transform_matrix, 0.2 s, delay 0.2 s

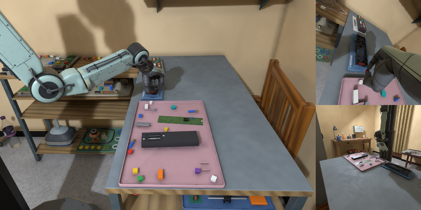R 597 271 860, 1 1 -100, 67 75 1, 0, tips 22 41 129, 24 69 131, 8 52 82, -14 49 74. Camera 433 -659 1359, 17 84 -52, 98 -22 -3
matrix: -0.746 0.666 0.009 0.597 0.666 0.746 0.005 0.271 -0.003 0.010 -1.000 0.860; gripper: 0.000; thumb: 0.022 0.041 0.129; index: 0.024 0.069 0.131; middle: 0.008 0.052 0.082; ring: -0.014 0.049 0.074

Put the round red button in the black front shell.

matrix: -0.832 0.555 0.006 0.597 0.555 0.832 0.018 0.334 0.005 0.018 -1.000 0.838; thumb: 0.022 0.043 0.128; index: 0.024 0.066 0.130
